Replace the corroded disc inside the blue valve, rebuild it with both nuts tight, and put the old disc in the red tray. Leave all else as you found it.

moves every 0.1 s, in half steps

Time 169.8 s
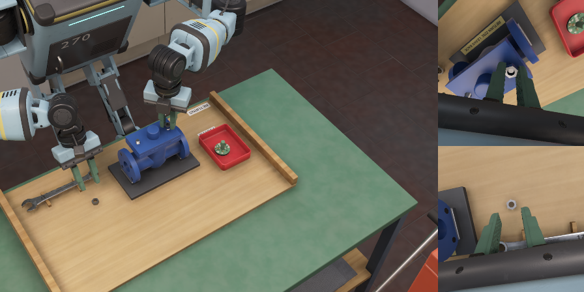C549 R436817488524592469420500440030e346767500 L485794522500600500596500473016e522754588

L500502502502522500511
L500502502502510500500
hold
L500500498500500500500
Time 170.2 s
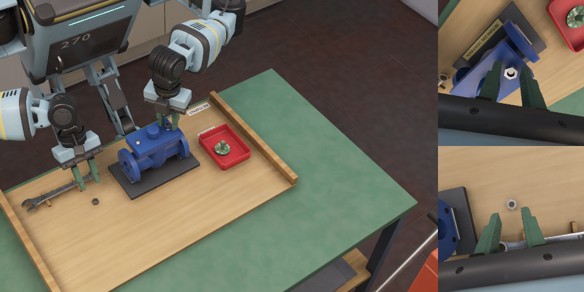C549 R436817488524592469420500440030e346767500 L485795522500600500594500466027e522754588

L500500498500492500500
L500500500500456500500
L500500500498416498500
L500498500498398498500
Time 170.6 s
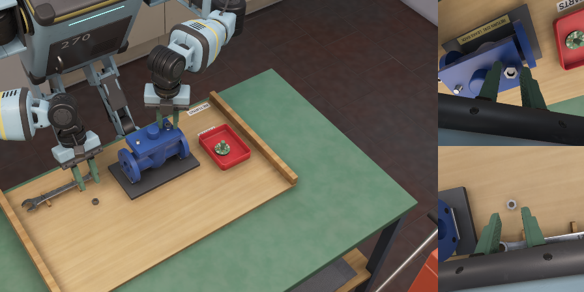C549 R436817488524592469420500440030e346767500 L485795522500600500600500509027e522754588

L500498500500396500500
L500500500500394500500
L498500500498394500500e500492500
L498500500498394500500
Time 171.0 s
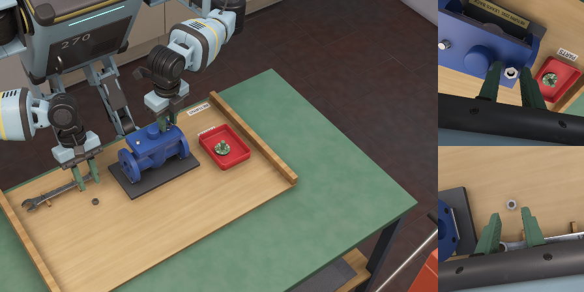C549 R436817488524592469420500440030e346767500 L484794522500600500563500578027e522753588

L502500500500394500500
L502500500500394500500
L500500500500396500500
L500500500498394500500
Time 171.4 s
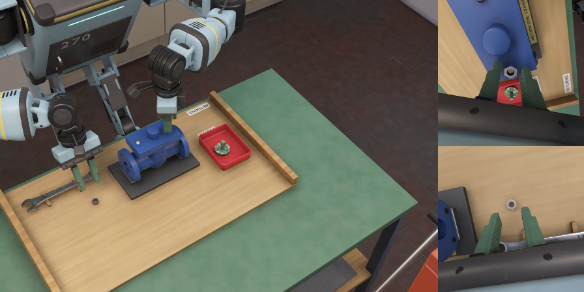C549 R436817488524592469420500440030e346767500 L484794522500600500487500599027e522752588

L500500500498396498500e500490502
L500500500500394500500
L500500500500394500500
L500500500500394500500
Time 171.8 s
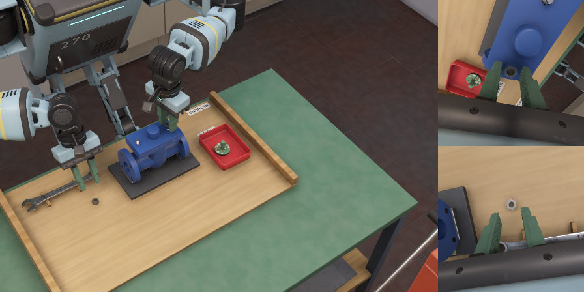C549 R436817488524592469420500440030e346767500 L485794522500600500419500559027e522751589

L500498500498394500500
L500500500498394498500
L500500500500396498500e498486502
L500500500500396500500
